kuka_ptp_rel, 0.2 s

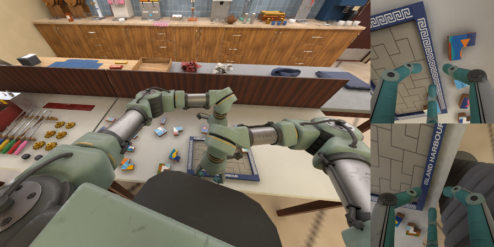R joints 81 13 -94 128 -137 111 81, 310 -7 77, 0 -1 -100, -100 2 0, 46, tips 0 -31 147, 27 16 147, -27 16 146. L joints 76 12 -84 84 -141 111 66, 519 10 57, 1 0 -100, 86 51 1, 46, tips 0 31 147, 27 -15 147, -27 -16 147. Torso joints 356. Base. Head 19 48. Camera 102 26 588, 63 21 -75, 32 -95 0

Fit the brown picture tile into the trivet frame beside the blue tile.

R: PTP_REL {A1 -1.23, A2 -10.03, A3 -0.51, A4 -9.47, A5 -0.49, A6 -0.22, A7 0.80}
R: GRIP(46.7)
L: PTP_REL {A1 -0.44, A2 9.32, A3 0.34, A4 6.84, A5 0.93, A6 -1.12, A7 -1.36}
L: GRIP(46.3)
